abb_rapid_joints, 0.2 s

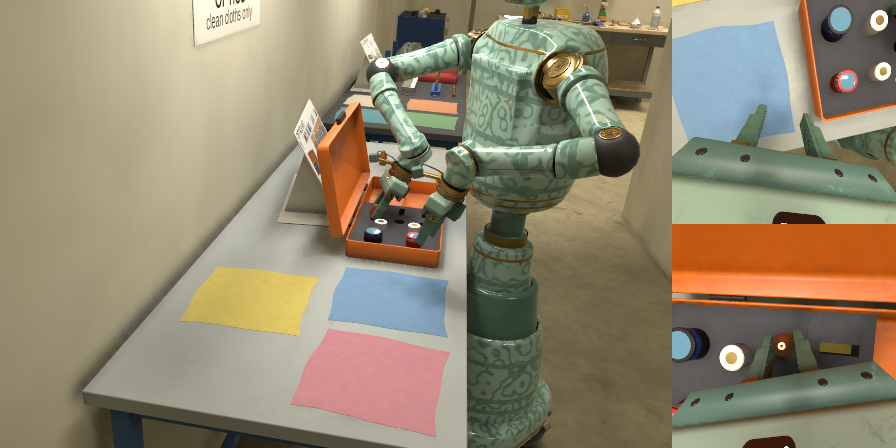R joints 82 5 -124 101 -162 86 -82, 403 -15 51, 45 -6 -89, -12 -99 0, 27. L joints 43 75 -64 123 85 -67 19, 374 295 125, 23 -25 -94, -73 -68 0, 48. Torso joints 429. Base. Camera 901 1540 726, -22 -89 -40, -97 22 5
T_ROB_R: MoveAbsJ [82.0,5.0,-123.7,101.0,-161.7,85.7,-81.7], vmax, fine, tool0;
T_ROB_R: g_MoveTo 27.1;
T_ROB_L: MoveAbsJ [43.0,74.9,-64.4,123.1,85.0,-67.0,19.3], vmax, fine, tool0;
T_ROB_L: g_MoveTo 48.0;
Set_torso [429.3];
Set_base [0.0,0.0,0.0];

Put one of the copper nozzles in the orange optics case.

T_ROB_R: MoveAbsJ [81.9,5.0,-123.7,100.8,-161.6,85.6,-81.7], vmax, fine, tool0;
T_ROB_R: g_MoveTo 44.1;
